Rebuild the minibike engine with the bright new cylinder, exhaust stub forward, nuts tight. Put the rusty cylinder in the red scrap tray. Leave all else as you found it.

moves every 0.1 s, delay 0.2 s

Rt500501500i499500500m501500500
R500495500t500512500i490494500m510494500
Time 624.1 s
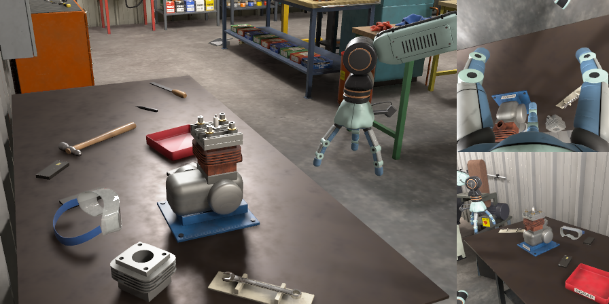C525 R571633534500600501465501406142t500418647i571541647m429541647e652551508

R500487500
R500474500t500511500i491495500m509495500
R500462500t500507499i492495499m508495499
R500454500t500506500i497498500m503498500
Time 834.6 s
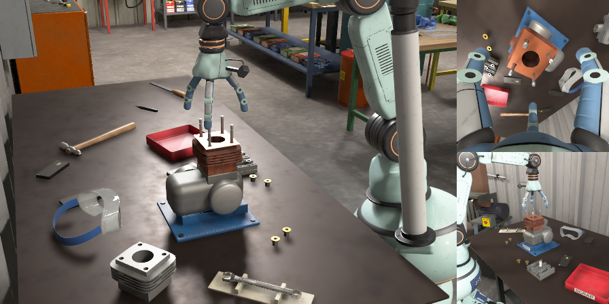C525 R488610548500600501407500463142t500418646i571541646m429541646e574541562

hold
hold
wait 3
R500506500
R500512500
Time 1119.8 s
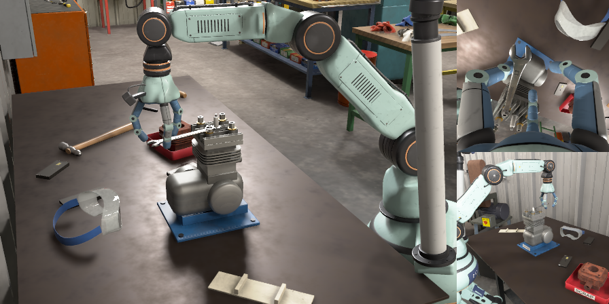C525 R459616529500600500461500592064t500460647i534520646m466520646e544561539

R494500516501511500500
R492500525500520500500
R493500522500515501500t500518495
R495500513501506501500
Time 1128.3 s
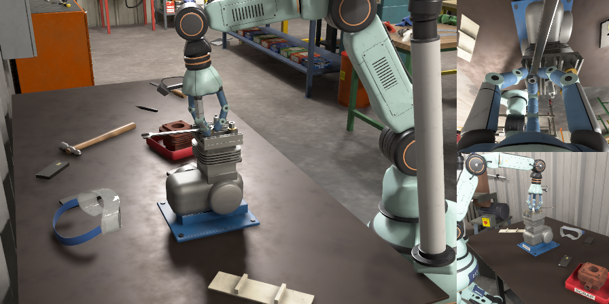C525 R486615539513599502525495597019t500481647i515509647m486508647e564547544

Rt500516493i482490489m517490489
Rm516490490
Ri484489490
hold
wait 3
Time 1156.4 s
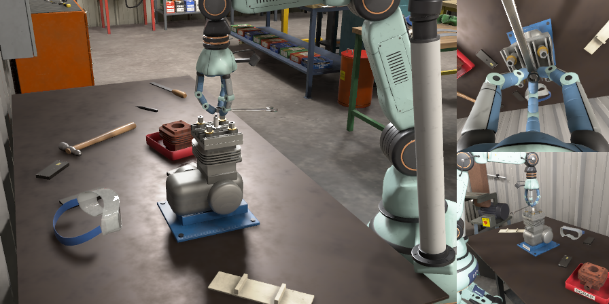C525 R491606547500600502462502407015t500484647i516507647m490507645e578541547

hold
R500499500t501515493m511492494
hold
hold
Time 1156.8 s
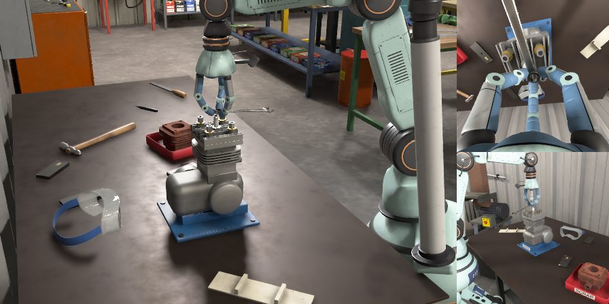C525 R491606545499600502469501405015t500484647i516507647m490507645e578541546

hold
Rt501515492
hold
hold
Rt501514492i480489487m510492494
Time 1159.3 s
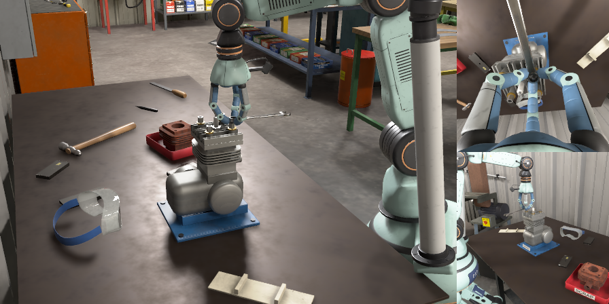C525 R500611545503600502470503405014t500484646i514508646m488507646e584539547

Rt502515492m510494495
Rt502515492
Rt502515492
Rt502515492
Rt502515492
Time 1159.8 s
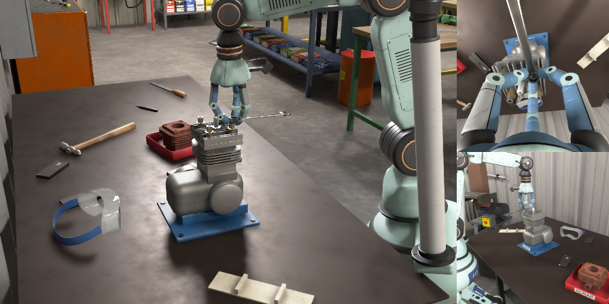C525 R500611545503600502470503405014t500484646i514508646m488506646e584539547

Rt502515492
R500500499499499503500t502515492
R500501499498499505500t502515492
R500501499498499504500t502515492
R499501499t502515492
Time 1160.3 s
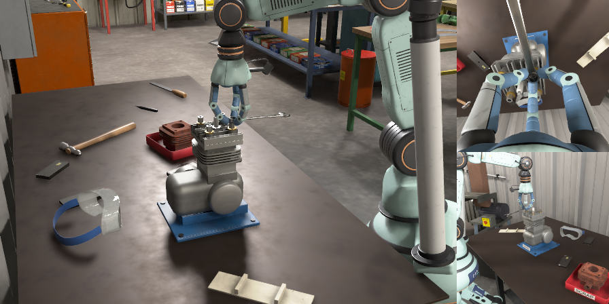C525 R500611544499600501470500405015t500484646i514508646m488506646e586538547

Rt502515492
R499501500t502515492
Rt502515492m510495495
R499501499t502515492
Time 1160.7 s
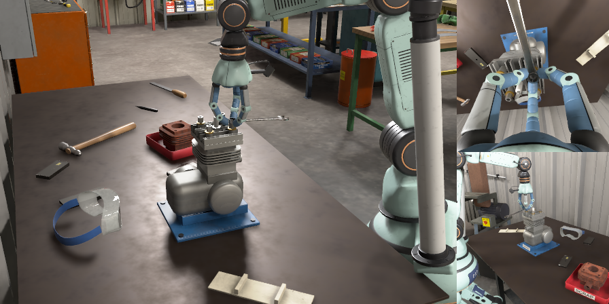C525 R499612544498600500471499404015t500484646i514508646m488506646e587538547

Rt502515492
Rt502515492
R499501499501500498500t502515492
R498501499502500496500t502515492
R498501499503500495500t502515492
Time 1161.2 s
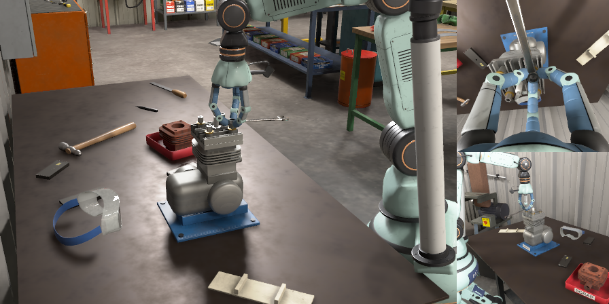C525 R499612544498600500471499404014t500484646i515508646m489507646e586538547

R499501499503500495500t502515492m509495496
R499501499502500495500t502515492
R499501500502500496500t502515492
R499501500t502515492
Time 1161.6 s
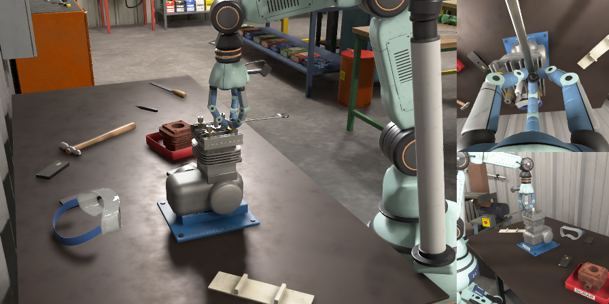C525 R499613544505600503471505404015t500484646i515508646m488507646e581540546

R500501500500500500500t502515492
R500501500t502515492
Rt502515492
Rt502515492
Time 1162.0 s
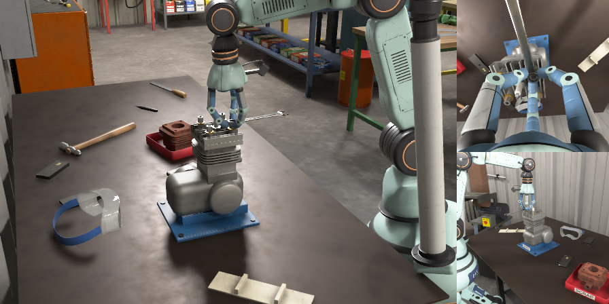C525 R499613544507600504471506405015t500484646i515508646m488507646e580540546

Rt502515492i482488488
Rt502515492
Rt502515492
Rt502515492
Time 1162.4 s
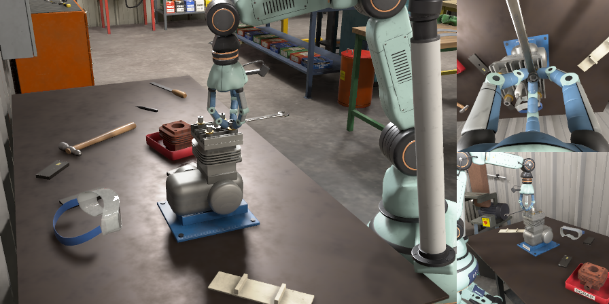C525 R499613544507600504471506405015t500484646i515508646m488507646e581540546

R500503500t502515492
R500505500501500499500t502515492
R499504500t502515492
Rt502515492
Rt502515492
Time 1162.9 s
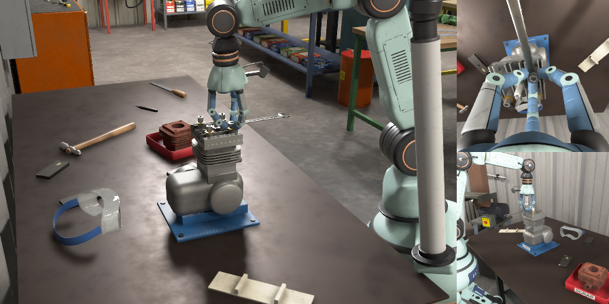C525 R499614544507600505471507405015t500484646i514508646m488507646e580540546

Rt502515492
R500500500t501511495i486490492m507496497
Rt500504498i495497497m502499499
Rt500499500i501501500m499501500
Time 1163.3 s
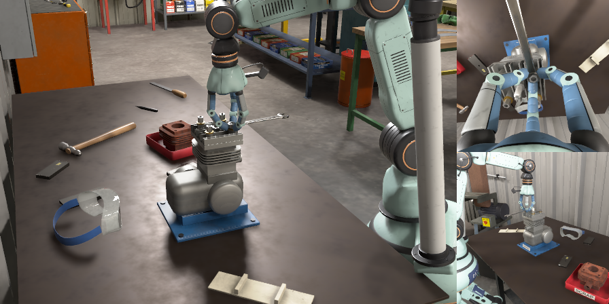C525 R499615544508600505471507405015t500484646i515508646m488507646e580540546

Rt500497500i503502500m497502500
Rt500495500i503502500m496502500
hold
Rm496502500
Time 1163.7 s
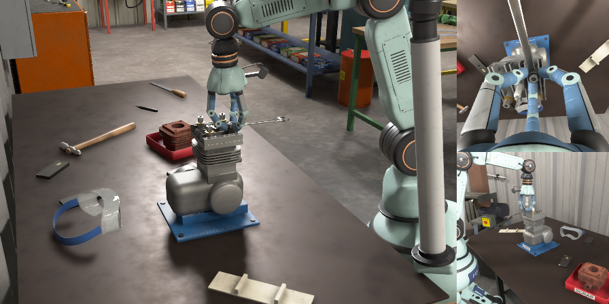C525 R499615544508600505471507405020t500482647i517510646m487508646e580540546

hold
Rm497502501
hold
hold
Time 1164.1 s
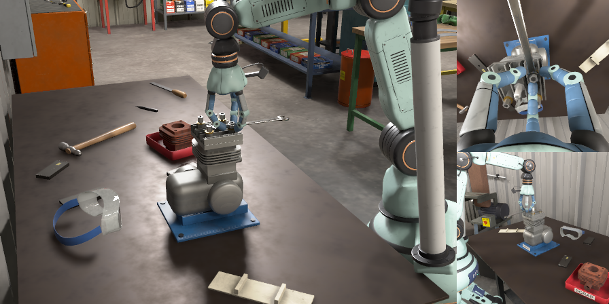C525 R499615544508600505471507405026t500478647i519511646m482510646e580540546

R500492500
R501485500499499500500t500494500i505503500m495503500
R506484502499495501500t500482500i515509500m485509500
R513487505499490501500i515509500m485509500
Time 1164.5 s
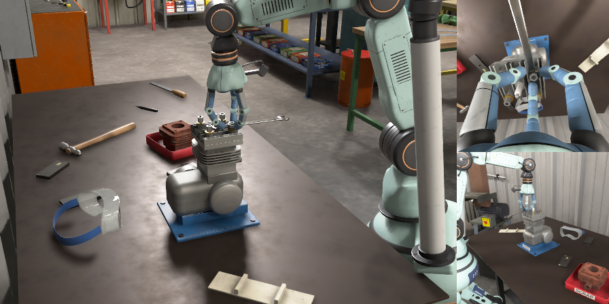C525 R499612544508600505471507404029t500477647i519511646m481511647e580540546

R518493507498487501500
R519499507498485501500
R520501507499484501500
R520500508499484501500
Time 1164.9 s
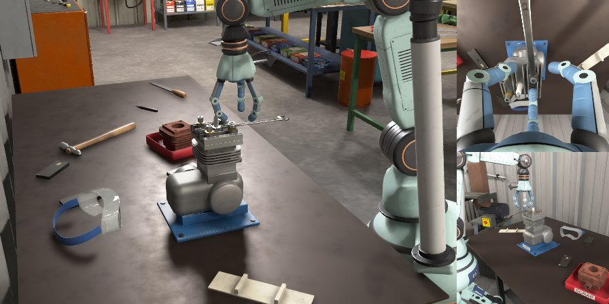C525 R505608546506600504486504401061t500461647i533519647m467519647e586538547

R520500508498485501500
R520501507498485501500
R520501508499485501500
R520500508499484501500
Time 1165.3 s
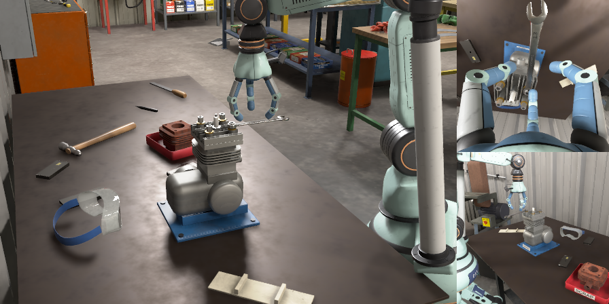C525 R514608549503600502510502401063t500460647i534520647m466520647e597536547

R520500507499484502500
R519502507499485502500
R517507507499487501500
R514513506500490500500
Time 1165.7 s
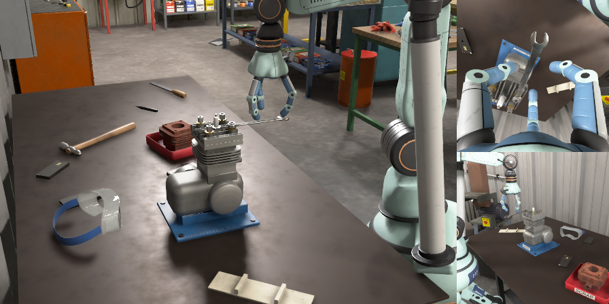C525 R522609552500600501534501406063t500460647i534520647m466520647e607535546

R508517503500494500500
R502516501
R500510500
hold
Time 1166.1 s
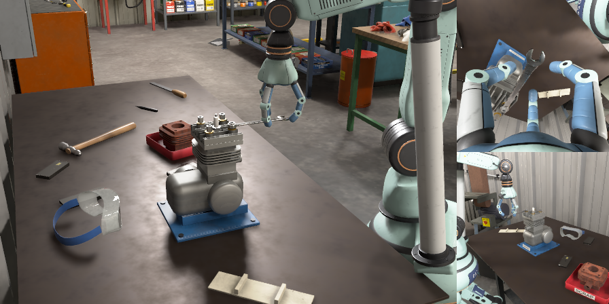C525 R527615554499600500546501411063t500460647i534520647m466520647e612535545

hold
R500500500
R500500499500501500500
R502500493500508500500
R504500486500515500500
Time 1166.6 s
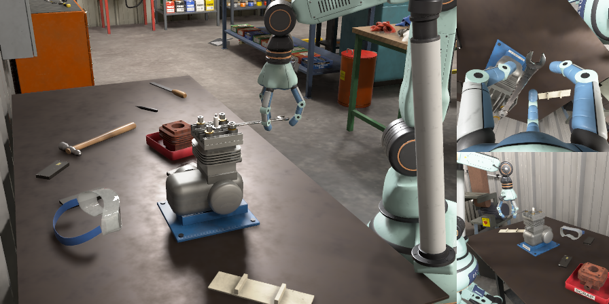C525 R527616554499600501545501411063t500460647i534520647m466520647e612535545

R505500479500521500500
R504500474500525500500
R501500470500529500500
R498500467500532500500
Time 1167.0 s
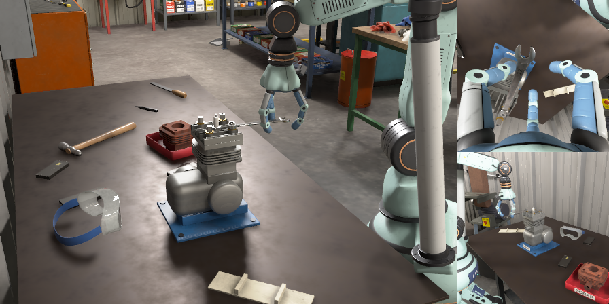C525 R529616549499600501526501404064t500460647i534520647m466520647e614536547

R492500466499535500500
R487500464499538500500
R482500466499539500500
R476500466499541500500t500504499
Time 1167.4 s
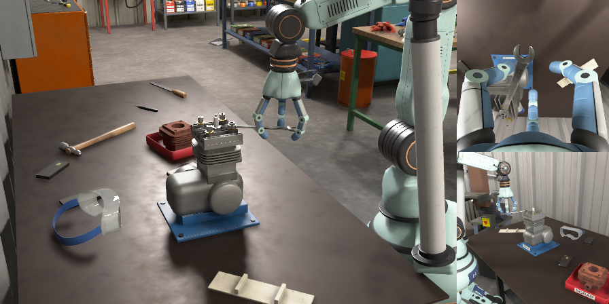C525 R527616535499600502479501402064t500459647i534520647m466520647e611536551

R471501469499540500500t500507499
R467501473499540501500t500509499
R463500478499541501500t500511499
R462500484499539501500t500513498
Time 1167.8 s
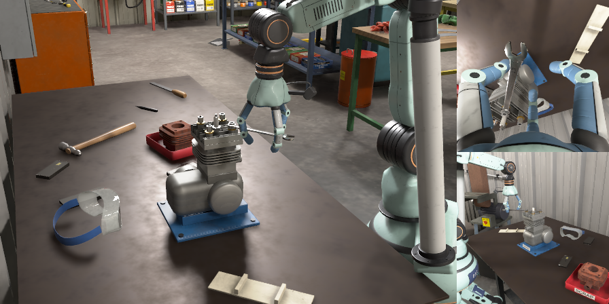C525 R518616522500600502429501430068t500453647i534520647m466520647e598536549

R462501490499536501500t500514498
R462501495500535501500t500516498
R465500499500532501500t500517497
R467500502499529502500t500519497
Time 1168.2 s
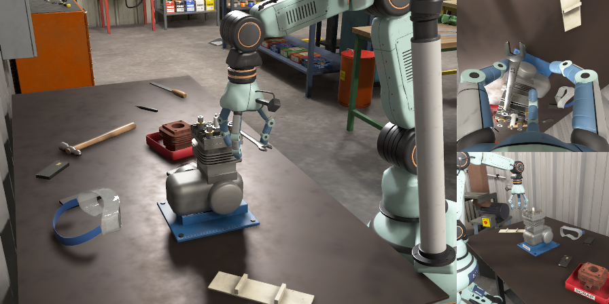C525 R503616515500600501402501480069t500452647i534520647m466520647e583539543

R471501504499525502500t500520496
R476501505500519501500t500521496
R483500504500512501500t500522496
Rt500523495
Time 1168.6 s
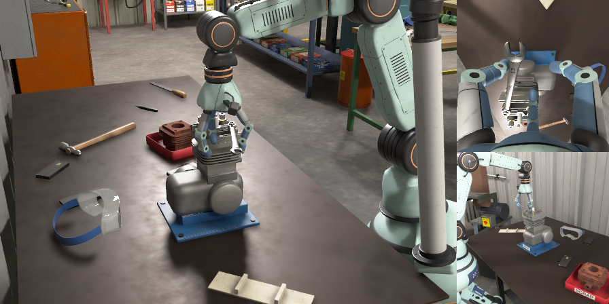C525 R492616516500600501402500522068t500453647i534520647m466520647e573542541

Rt500524495
Rt500524495
R492500501500502501500t500524495
R486500505500509501500t500523494
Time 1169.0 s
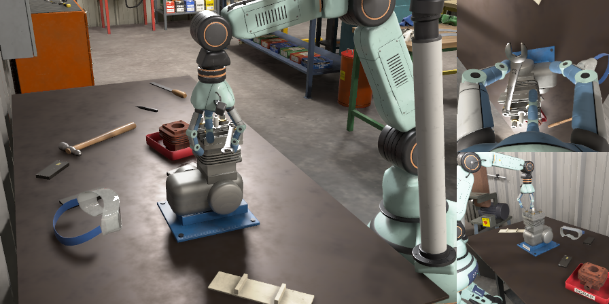C525 R489616517500600501405500531066t500456647i534520647m466520647e571543540

R480500508500515501500t500523494
R483500507500511501500
R489500504
R492500503500502501500t500523494
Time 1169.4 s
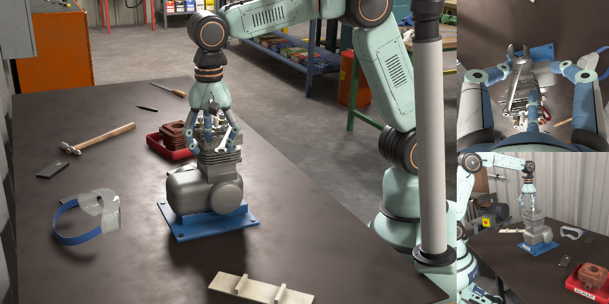C525 R486616518500600501409500542065t500459647i534520647m466520647e568544540

hold
Rt500523493
hold
R491500503500502501500
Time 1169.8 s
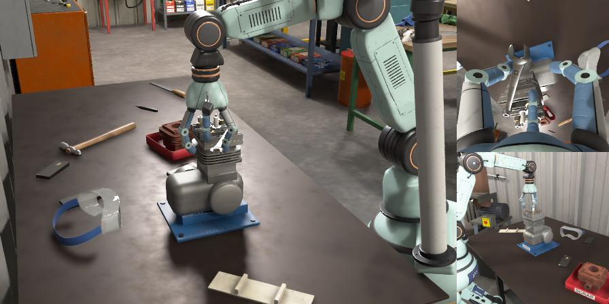C525 R486616519500600501410500544064t500460647i534520647m466520647e568544540

R486500507500508501500
R481499511500514501500
R484500510500511500500
R489500506500505500500
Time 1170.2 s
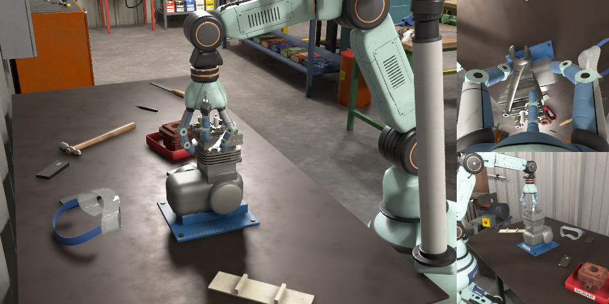C525 R484616520500600501414499550063t500460646i534520647m466520647e566545540

hold
hold
R486499510500509501500
R482499514500515501500t500521494
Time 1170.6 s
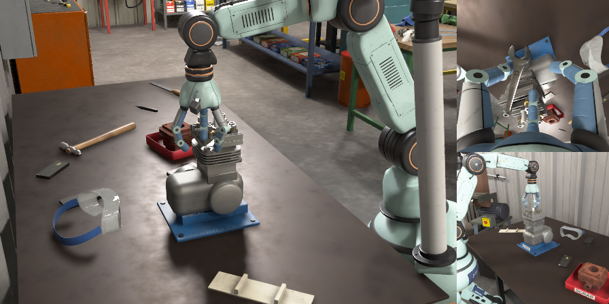C525 R482617521501600501417500556063t500460646i534520647m466520647e565546540

R484500512500512501500
hold
R492499506
hold
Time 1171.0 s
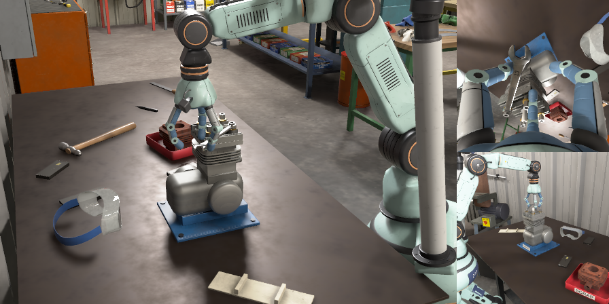C525 R479617523500600501426500567064t500460647i534520647m466520647e563547540

hold
R487499512500509501500
R483499517500515501500
R483499515499512501500t500526493
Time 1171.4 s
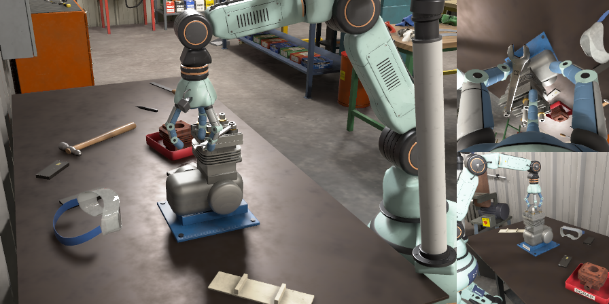C525 R479617524500600501429499570066t500456647i534520647m466520647e563547540

Rt500532493m497500500
Rt500536492
Rt500539491m496500500
Rt500541489m496499500
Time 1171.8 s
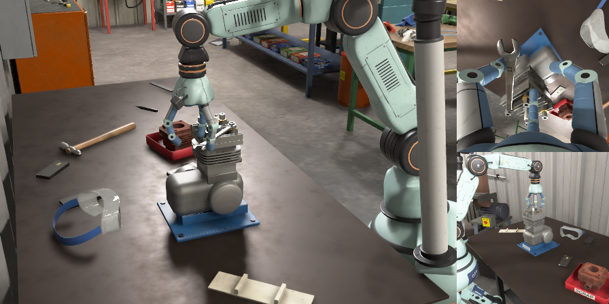C525 R478616526500600501434500575071t500448647i534520647m468520647e562548541

Rt500542488m496499500
Rt500542488m496499500
R489500505500501501500t500518497i494497499m504496499
R494500498500492501500t500519496i481489494m519488494
R501500492500484501500t500529493i468481485m533480485
R509500488500480500500t500534491i467481481m534480481
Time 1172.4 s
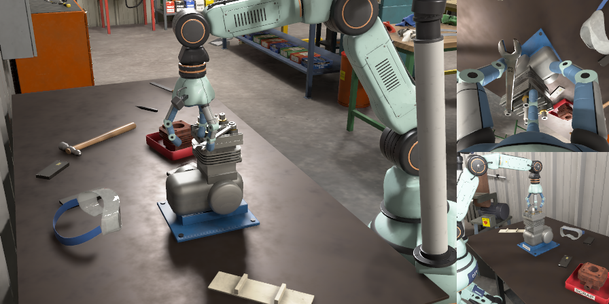C525 R478616526500600501431499572068t500449647i532519646m467519646e563547540

R512499488500481500500t500504501i518510505m482510505
R507498495500489500500t500494502
Rt500486504
Rt500493501
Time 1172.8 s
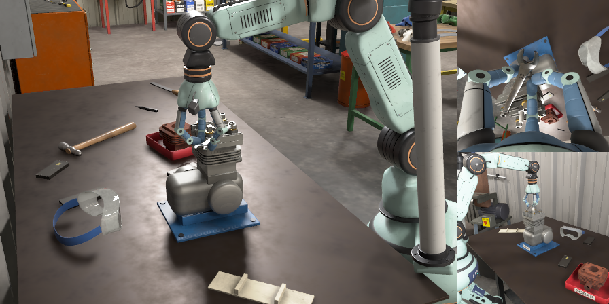C525 R482617520500600501415499552015t500470644i508503635m493502636e566546540

hold
Rt500500499
Rt500501499
hold
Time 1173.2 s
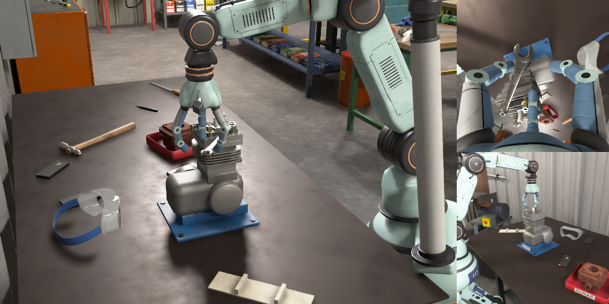C525 R482616520500600501413499550068t500457647i536520647m464520647e566545540

R500498500
R500491500
R501484501t500509500i492496500m508496500
R504481505500503500500t500512500i489494500m511494500
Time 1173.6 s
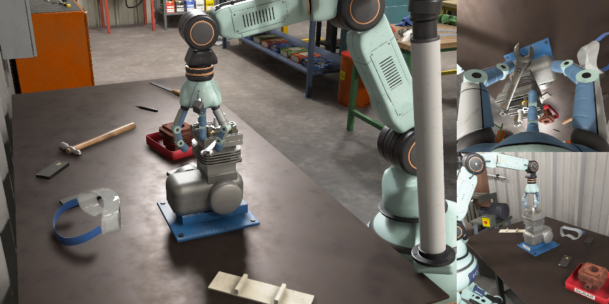C525 R482616520500600501413499550068t500458647i536521647m464520647e567545540

R507484509501507500500t500512500i489494500m511494500
R508491512502509499500t500513500i489494500m511494500
R510497514503510499500t500503499i497498499m503498499
R510500514503510499500t500512496i486492494m514492494
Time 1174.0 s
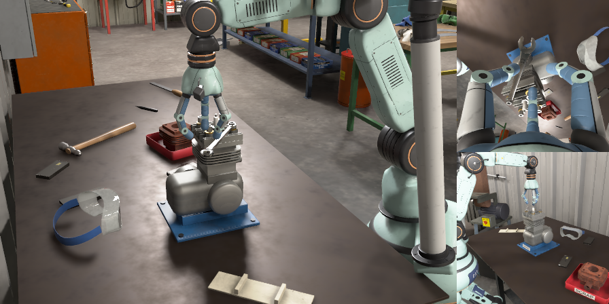C525 R484608523500600502417499556045t500470647i527515647m474515647e569544541

R511499514502510499500t500504500i496498500m504498500
R510499515502511500500t500512496i486492494m514492494
R510500515503511500500t500497502i504503503m496502503
R510499514503510500500t500505499i494497498m506496498
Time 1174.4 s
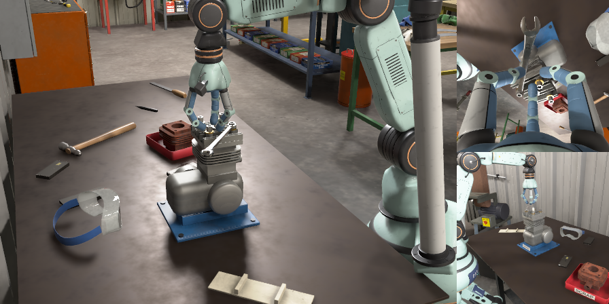C525 R488608529502600505425498566024t500479645i517510644m483510644e573543542

R510499514503510499500t500495503i506503504m494504504
R511499514503510499500
R511500515503511500500m495503502
R510500514503510500500
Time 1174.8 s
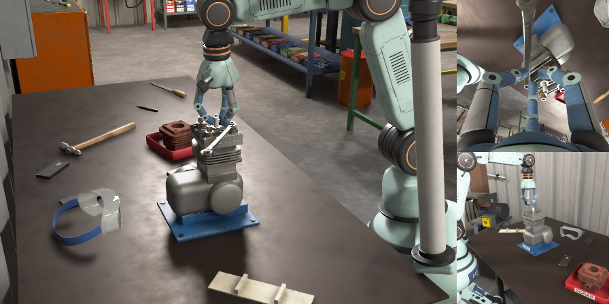C525 R493608535503600509437495577018t500482645i515509644m486508644e577541544

R510499514503510500500
R509499512502509500500
R507499509502507500500
R503500505
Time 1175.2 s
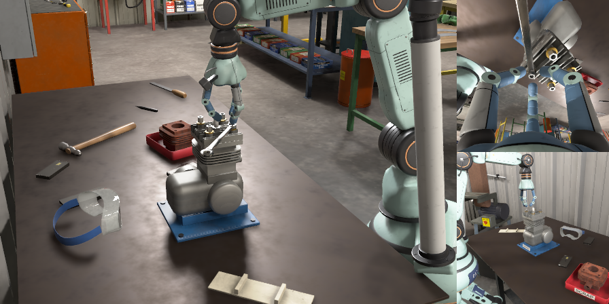C525 R498608541504599512450492586028t500478647i519511647m481511647e581540545

hold
R500500500500500500500
hold
hold
